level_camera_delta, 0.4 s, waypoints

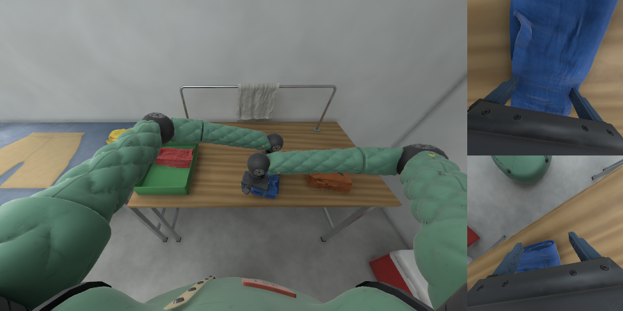R 94 661 384, 0 100 0, -94 0 33, 90. L 198 703 550, 4 100 -1, -94 4 33, 102. Base. Head 0 46. Camera 731, 0 73 69, 100 0 0

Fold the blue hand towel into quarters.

R502500507500499499500 L501479499500500499500 B500500500
